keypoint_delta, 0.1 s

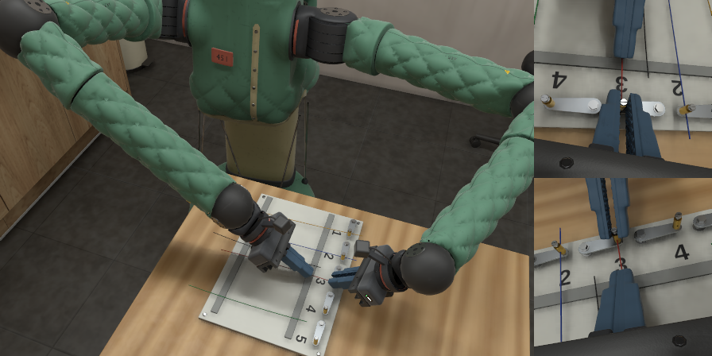R 87 844 565, 72 64 -27, -35 0 -94, 0. L 148 842 542, -62 71 34, 48 0 88, 8. Base. Camera 1679, 1 71 70, 100 -1 0

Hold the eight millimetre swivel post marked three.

R508500497501501505498501496 L500500499496500494504500507 B500500500
